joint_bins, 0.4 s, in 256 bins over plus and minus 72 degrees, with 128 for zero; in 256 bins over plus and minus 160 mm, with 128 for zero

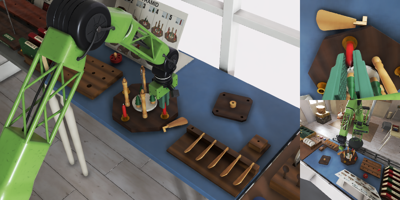R joints 16 43 97 1 40 -84, 866 -228 841, 0 1 -100, -92 38 1, 12. Torso joints 557. Base. Camera -194 -662 1950, 66 31 -68, 37 -93 -6

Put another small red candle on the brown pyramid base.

128 129 128 128 127 128 0 128 128 128 128
